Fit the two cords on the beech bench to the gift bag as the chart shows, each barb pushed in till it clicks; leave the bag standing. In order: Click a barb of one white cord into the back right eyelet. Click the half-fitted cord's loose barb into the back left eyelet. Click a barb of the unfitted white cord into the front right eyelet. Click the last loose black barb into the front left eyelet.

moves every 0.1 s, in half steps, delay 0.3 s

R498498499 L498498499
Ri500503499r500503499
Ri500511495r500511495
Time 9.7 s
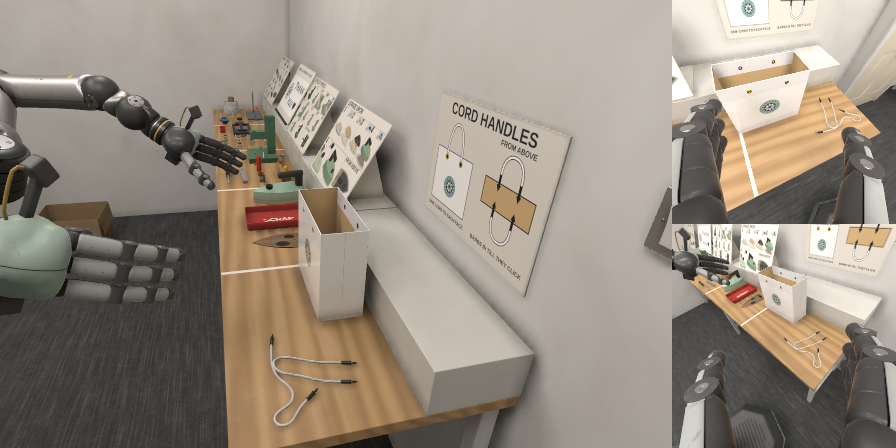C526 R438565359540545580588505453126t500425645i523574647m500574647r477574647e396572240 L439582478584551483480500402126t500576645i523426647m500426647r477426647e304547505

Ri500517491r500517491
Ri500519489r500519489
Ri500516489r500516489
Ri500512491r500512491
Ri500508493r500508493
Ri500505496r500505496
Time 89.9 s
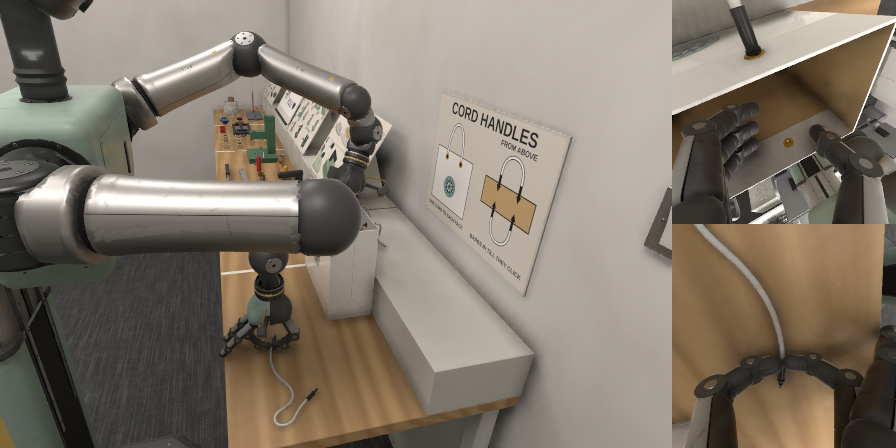C526 R471663425499600500400499496000t500489629i523597634m500506631r477597634e496554366 L503610469471588462496459409056t500538645i523465647m500464647r477464647e449522513

R498478499i500499501r500499501
R498488501
Ri500498501r500499501
hold
hold
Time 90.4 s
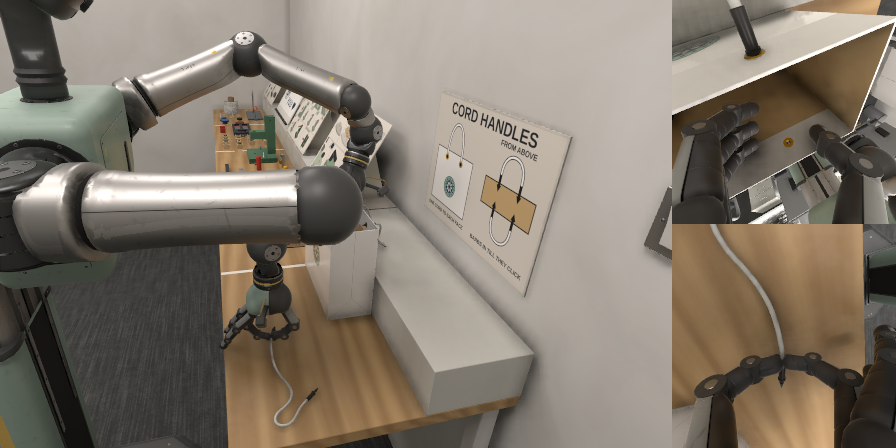C526 R470656425500600500400500496000t500489629i523595635m500506631r477594636e496549366 L503610469471588462496459409056t500538645i523465647m500464647r477464647e449522513

R503480497499508498500
R508458498499518498500e499468490
R511434496501528498500e494454487
R513418496501534498500e493442477
R520404498503540495500e486418475
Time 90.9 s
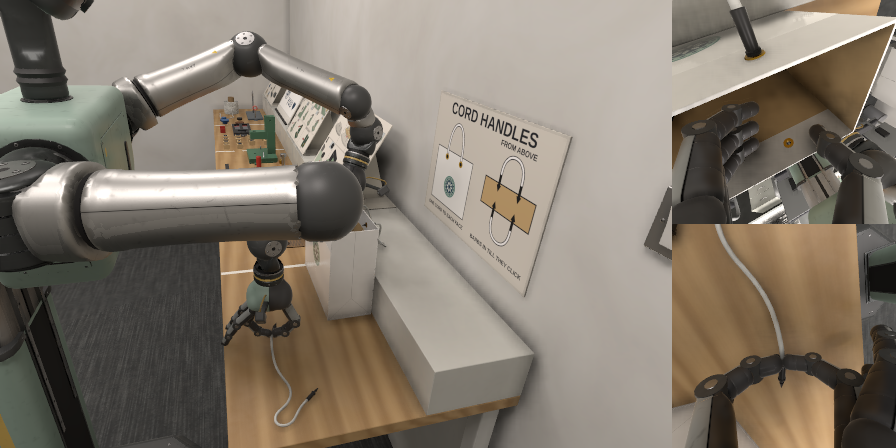C526 R471653425501600500400501500000t500489629i523593636m500506631r477593637e496548365 L503610469471588462496459409056t500538645i523465647m500464647r477464647e449522513

R525402499505542494500e481418472
R531398499510542491500i500501500e479432458
R537400499515540489500r500501499e473432447
R542404502521536485500i500501499e468428443
R547408504526534484500i500501499r500502499e468446437
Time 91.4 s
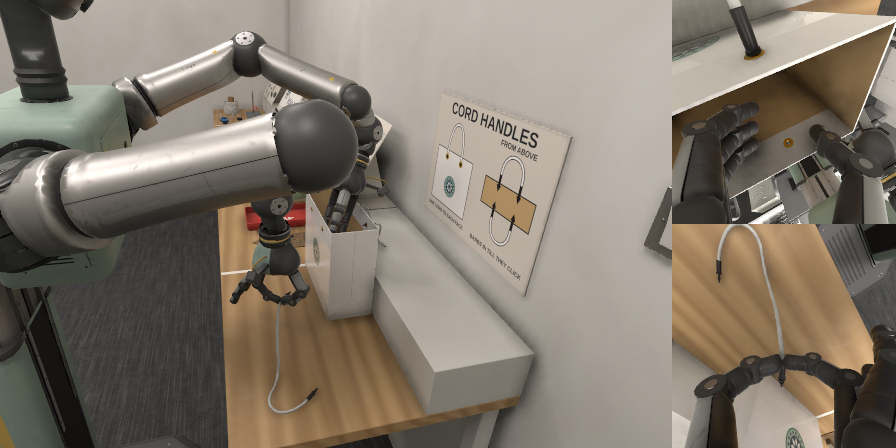C526 R478627425507600504408505538000t500489629i523593636m500506631r477593637e492527357 L503610469471588462496459409056t500538645i523465647m500464647r477464647e449522513

R547410504528532483500r500501499
R549410502529532485500i500501500
R547410496531532493500r500500499
R543410489533532498500i500499501r500499500
R532414476530530510500i500499500e465506414
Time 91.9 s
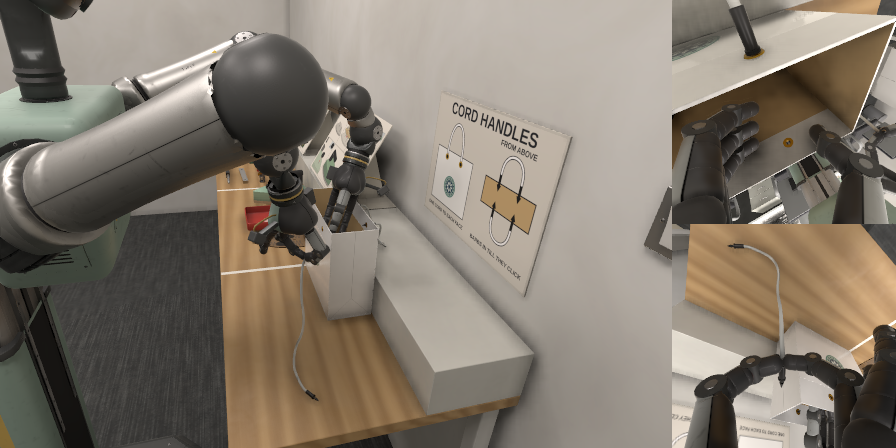C526 R490604426523595520423505564000t500490629i523595635m500506631r477595636e485515343 L503610469471588462496459409056t500538645i523465647m500464647r477464647e449522513

R521422464527528521500r500499501e464514417
R514428458525524526500i500499501e464520423
R508438458519520528500
R505454467514516525500i500499501
R502468480510512518500i500500499r500501500
